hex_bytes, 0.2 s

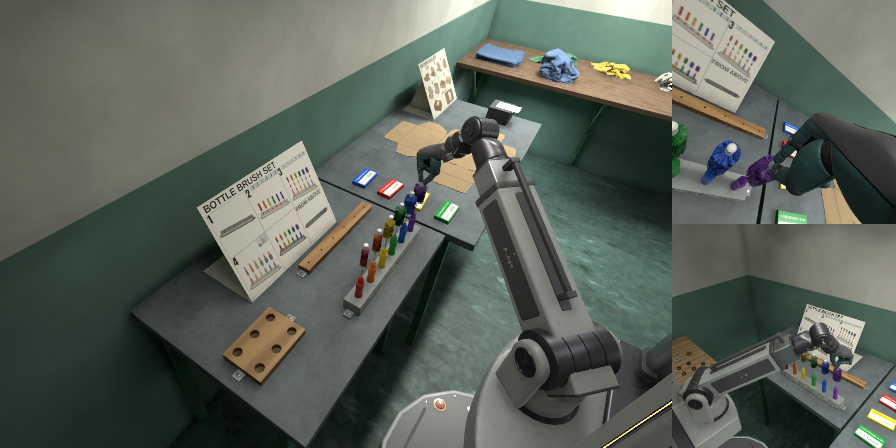R 296 632 927, 0 100 0, -63 -1 77, 0, tips 16 40 122, 21 52 120, 6 36 87, -8 32 78, -18 32 70. Base. Camera 874, 4 66 75, 100 -6 0

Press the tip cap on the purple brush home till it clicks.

8028037D7800800800FFA7FF7F3802800800800800800800800800800800800800800800800
